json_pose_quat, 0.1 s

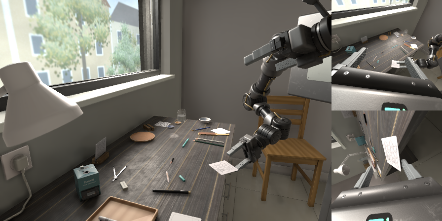R 283 -247 33, 89 11 -43, -43 -5 -90, 80. L 378 -23 440, 22 -88 -41, -97 -18 -15, 110. Camera 770 412 461, -27 -93 -26, -96 28 -1
{"right": {"position": [0.283, -0.247, 0.033], "rotation": [0.399, -0.634, 0.561, -0.353], "gripper": 0.080}, "left": {"position": [0.378, -0.023, 0.440], "rotation": [0.296, 0.617, -0.570, 0.455], "gripper": 0.110}}

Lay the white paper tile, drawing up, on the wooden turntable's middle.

{"right": {"position": [0.291, -0.245, 0.029], "rotation": [0.397, -0.635, 0.561, -0.351]}}
